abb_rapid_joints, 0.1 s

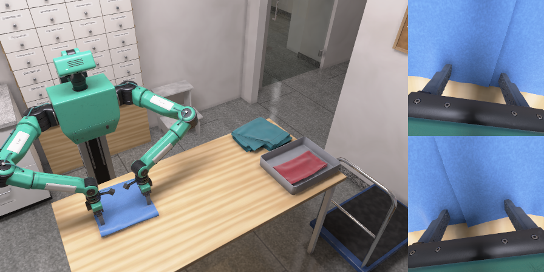R joints 94 32 -123 110 -101 59 -6, 509 -139 18, 4 0 -100, 100 -5 4, 97. L joints 84 31 -111 107 -104 69 -14, 518 112 18, 3 1 -100, -100 5 -3, 83. Torso joints 645. Base. Camera 1702 -224 1369, -67 40 -62, 52 85 -1
T_ROB_R: MoveAbsJ [93.7,32.1,-123.2,110.1,-101.4,59.0,-6.5], vmax, fine, tool0;
T_ROB_R: g_MoveTo 96.6;
T_ROB_L: MoveAbsJ [84.4,31.4,-110.6,106.5,-104.0,69.1,-14.0], vmax, fine, tool0;
T_ROB_L: g_MoveTo 83.4;
Set_torso [645.3];
Set_base [0.0,0.0,0.0];

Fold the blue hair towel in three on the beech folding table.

T_ROB_R: MoveAbsJ [93.6,32.2,-123.3,110.1,-101.5,58.9,-6.4], vmax, fine, tool0;
T_ROB_R: g_MoveTo 101.1;
T_ROB_L: MoveAbsJ [84.3,31.4,-110.6,106.4,-103.9,69.0,-14.1], vmax, fine, tool0;
T_ROB_L: g_MoveTo 107.7;
